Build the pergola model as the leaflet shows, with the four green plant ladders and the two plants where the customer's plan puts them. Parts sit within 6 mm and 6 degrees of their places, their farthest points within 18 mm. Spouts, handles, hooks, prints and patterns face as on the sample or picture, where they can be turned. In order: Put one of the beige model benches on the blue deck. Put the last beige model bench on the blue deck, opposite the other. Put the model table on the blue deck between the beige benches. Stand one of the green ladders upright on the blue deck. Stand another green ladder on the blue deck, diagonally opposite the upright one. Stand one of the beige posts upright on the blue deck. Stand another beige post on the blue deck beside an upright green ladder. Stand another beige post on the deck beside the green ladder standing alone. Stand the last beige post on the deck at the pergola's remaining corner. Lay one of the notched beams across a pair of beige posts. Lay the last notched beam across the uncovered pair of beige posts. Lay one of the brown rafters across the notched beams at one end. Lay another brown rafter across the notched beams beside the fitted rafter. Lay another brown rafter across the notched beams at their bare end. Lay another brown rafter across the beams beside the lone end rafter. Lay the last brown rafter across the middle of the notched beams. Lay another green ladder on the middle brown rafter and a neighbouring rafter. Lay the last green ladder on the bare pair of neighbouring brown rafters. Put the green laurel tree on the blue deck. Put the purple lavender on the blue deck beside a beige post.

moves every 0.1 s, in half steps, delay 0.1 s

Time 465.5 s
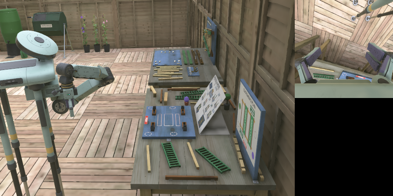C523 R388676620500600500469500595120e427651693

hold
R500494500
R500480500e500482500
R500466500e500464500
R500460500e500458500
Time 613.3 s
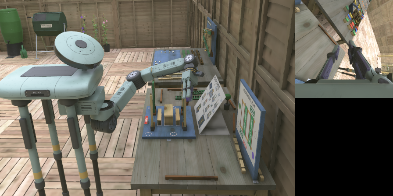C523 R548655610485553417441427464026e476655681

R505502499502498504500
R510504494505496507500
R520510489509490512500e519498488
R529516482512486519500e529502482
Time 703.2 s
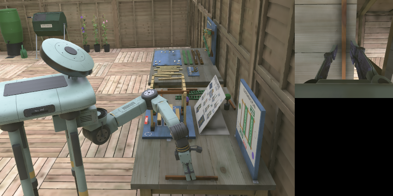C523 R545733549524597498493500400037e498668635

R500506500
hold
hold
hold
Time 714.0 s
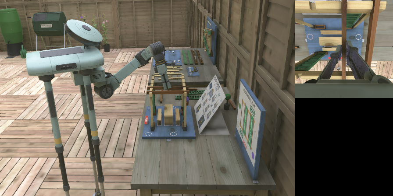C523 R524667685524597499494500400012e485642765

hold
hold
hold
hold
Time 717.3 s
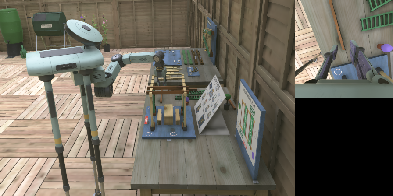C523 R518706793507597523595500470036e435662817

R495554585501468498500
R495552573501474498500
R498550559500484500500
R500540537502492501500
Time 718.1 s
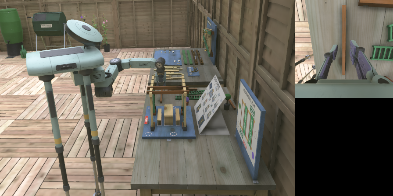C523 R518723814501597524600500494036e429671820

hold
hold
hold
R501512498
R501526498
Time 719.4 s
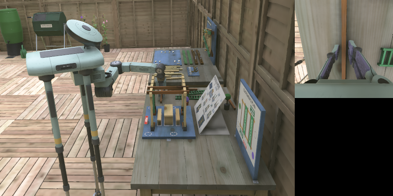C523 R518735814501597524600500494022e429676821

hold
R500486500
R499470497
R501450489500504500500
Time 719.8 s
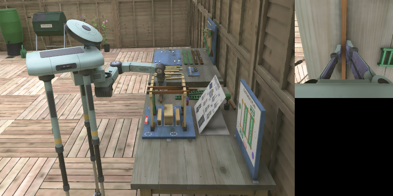C523 R518734814501597524600500494012e429676821

R503434479500512500500
R505428466500524500500
R507434456500532500500
R507438451500536500500
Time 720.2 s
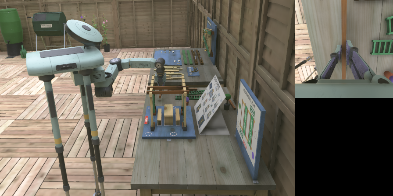C523 R518721809504597524599500484012e429669820

R507438451500536500500e508478493
R507440448499536502500e513482494
R507438447500538500500e514480492
R507440447500538500500
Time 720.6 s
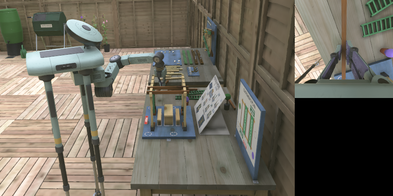C523 R520707798510597522590500457012e431664818

R507440447500536500500
R508440449500536500500
R508438449500538500500
R507438447500536500500
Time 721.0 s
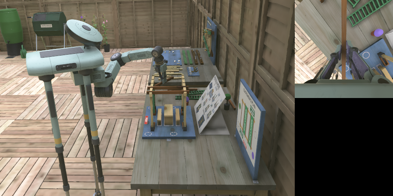C523 R521693787517597518574500433012e434659816

R507440447500536500500
R507440447500538500500
R507440447500536500500
R507442447500536500500
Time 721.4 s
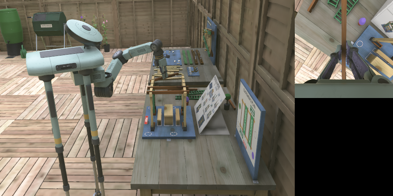C523 R523680775521597513552500415012e440654812

R508440445500538500500
R508442442500538500500e538484478
R508446442500536500500
R508452438500536500500
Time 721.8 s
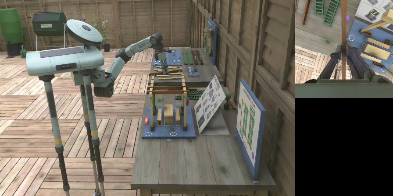C523 R524666762524597507526500403012e447649807

R509458432500536500500
R510478430500530500500
R509496432498522499500
R506510453498512499500
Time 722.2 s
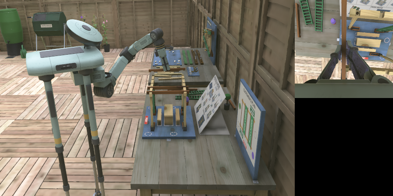C523 R526658748525597501500501400012e455645801

R501518478
R501514494
R501506498
R500502500
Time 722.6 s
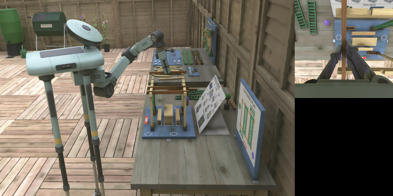C523 R527660741525597499495500400012e458646799

hold
hold
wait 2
R500506500
R502512501502500501500
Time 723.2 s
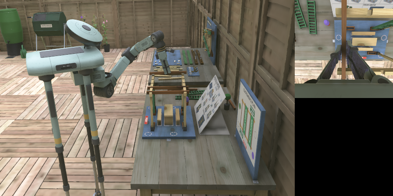C523 R527661741525597499495500400012e458646800

R502514501
R500512500
R500510500
R500510500
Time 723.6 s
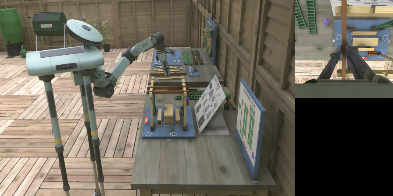C523 R527664741525597499495501400012e458647800

R500510500
R500510500
R500510500
R500510500
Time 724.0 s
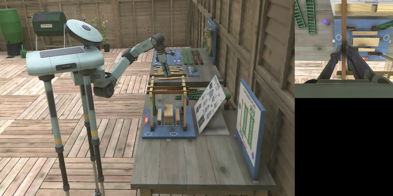C523 R527666741525597499495501400012e458648801

R500504500
hold
R500500500
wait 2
R500500500500500500518
hold
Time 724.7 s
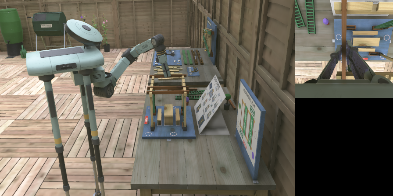C523 R527667741524597499495501400012e458648801

hold
hold
hold
hold
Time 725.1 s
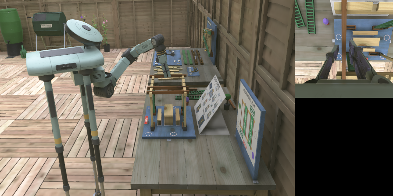C523 R527667741524597499495501400030e458648801

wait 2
R497490501
R495476501
R492462509499500502500e499490495
R491460525501500503506e495490497
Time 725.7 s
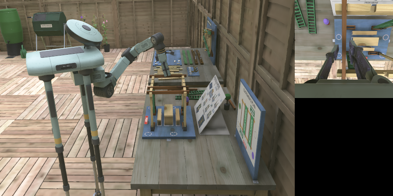C523 R526663741524597499495500400030e458647801

R488474553502500508500e484496507
R485496579504500514500e479506516
R484526585504500516500e464506523
R486550582506500517500e456504525
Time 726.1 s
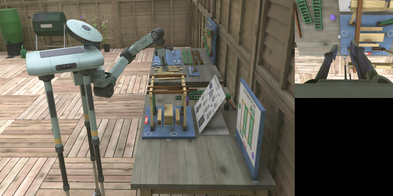C523 R524659755517599501494501400036e455647802

R487568571507500516500
R489580560506500517500
R491582548505498515500e472512516
R492576539504498509500e470504513
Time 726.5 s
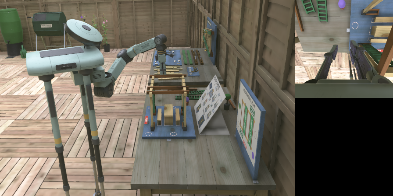C523 R521675769504600505494505400036e448651808

R494554522502500504500
R498534508
R499518502
hold
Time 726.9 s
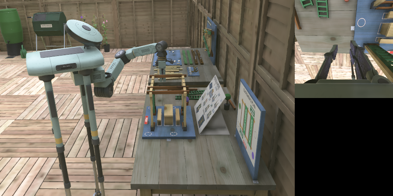C523 R520686774501600506494506400036e444653810

hold
hold
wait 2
B506502500
B516504500
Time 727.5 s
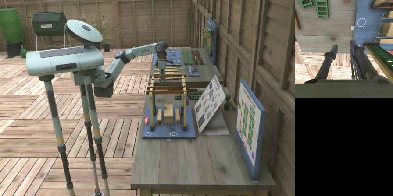C523 R520686774502600506494507400036e444653811

R503502502499500502500 B527507500
B537510500
B546513500
B552514500
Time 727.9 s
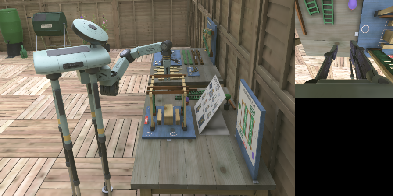C523 R531686782501600506494506400036e453653817

B558515500
B561516501
B562517501
B562517500
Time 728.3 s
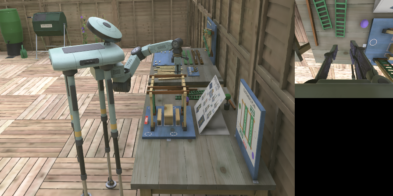C523 R553686798501600506494506400036e473653833

B558515500
B553514500
B547513500
B539511500
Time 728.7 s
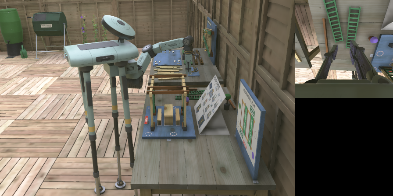C523 R574686814501600506494506400036e495653849

B530508500
B519505500
B509502500
hold
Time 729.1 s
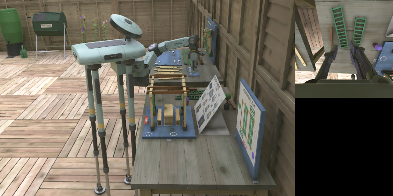C523 R584686821501600506494506400036e507653857

hold
hold
hold
R498490503
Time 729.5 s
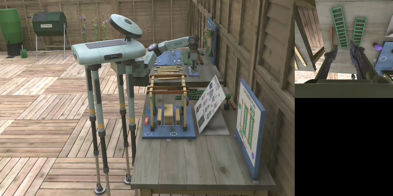C523 R583686821501600506494506400036e507653858

R493480508499500502500
R484492521500500504500
R475514536498502508500
R469544547498502512500e466512515
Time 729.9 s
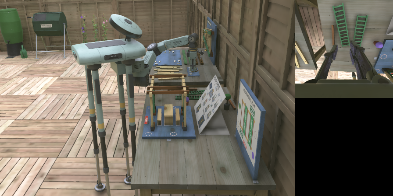C523 R581684824499600506494506400036e506652858

R466566552498502515500e460506514
R464578551498502515500e465520517
R465582549497502517500e473532519
R466586547497502517500e473512510
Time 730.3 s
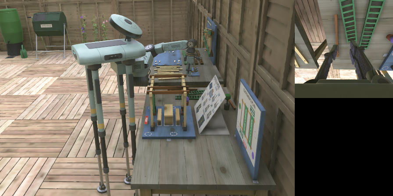C523 R573699835488599504492503400036e498656862

R468584544498504515500e477508508
R471576539499502513500
R477570533499502509500
R486552520
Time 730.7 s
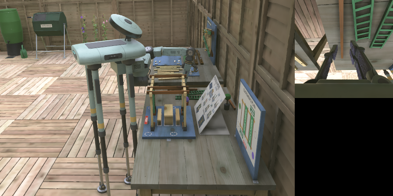C523 R567717845477597503490500401036e494660864

R494530506500500500500
R497512501
R499506502
hold
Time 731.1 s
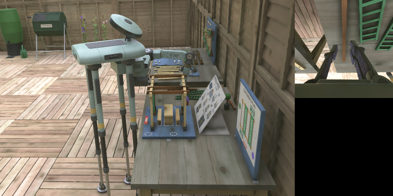C523 R565723846476597503489500401036e492664866

hold
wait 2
R501512498
R501526498
R500540500
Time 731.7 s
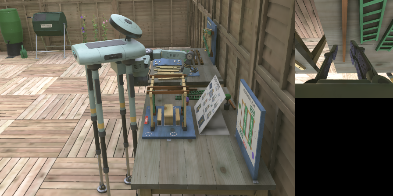C523 R565724846476597503489500401036e492665866

R500546500
R500538500
R500526500500500500464
R500514500
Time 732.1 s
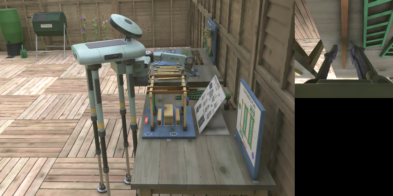C523 R565733846476597503489500401036e493669867

hold
R500500500
R500500500
hold
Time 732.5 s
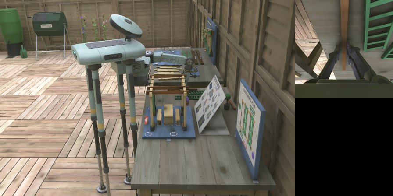C523 R565735846476597503489500401014e493670867

hold
R500488500
R499474497
R498456492
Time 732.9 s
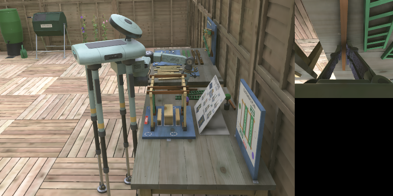C523 R565734846476597503489500401012e493670867

R495444481
R489438459
R481436436
R478436425
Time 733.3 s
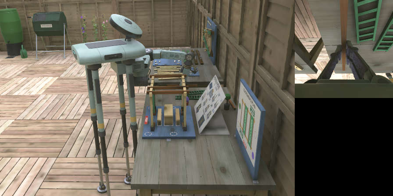C523 R564723841476597503490500401012e492663865

R478438423499498502500
R477440420
R477442420
R477442420
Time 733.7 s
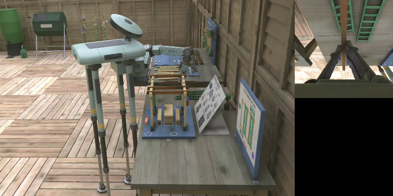C523 R559709825476597503490501400012e492655862

R477440420499498502500
R477440420
R479440419497498501500e528480484
R478440418e537492487
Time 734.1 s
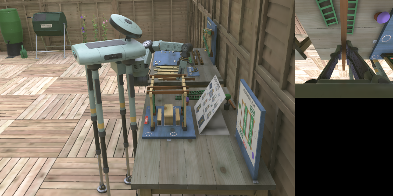C523 R554696807476597503491501400012e495645857

R477442420e537484480
R477440420499498502500e545486477
R478440421e550484473
R478442421e555486472
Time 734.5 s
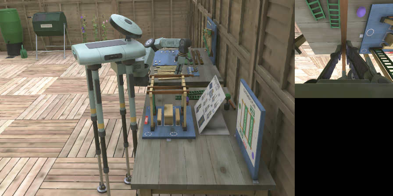C523 R548683790476597503492501400012e503642853

R478440418e563492467
R478442421e564490461
R478442421499498502500e565488454
R477444420e567488448
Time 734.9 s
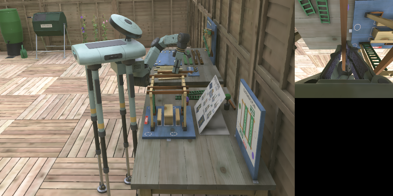C523 R543669772476597502492500400012e516639845

R477448420e572496440
R476450417498498499500e568492433
R476454413e567492423
R474462409e565494415
